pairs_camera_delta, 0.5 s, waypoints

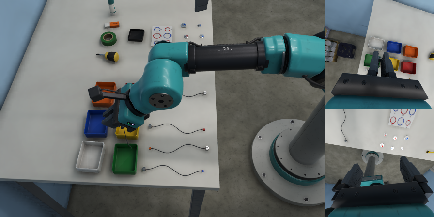R 102 -353 936, 4 54 84, -30 -79 53, 94. L -128 27 731, -67 39 63, 1 -84 54, 11. Camera 849, -4 -54 -84

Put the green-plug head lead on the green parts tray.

L: position x=-32 y=+71 z=+78 rotation rx=+0.2 ry=-7.0 rz=+4.6 grip=-11
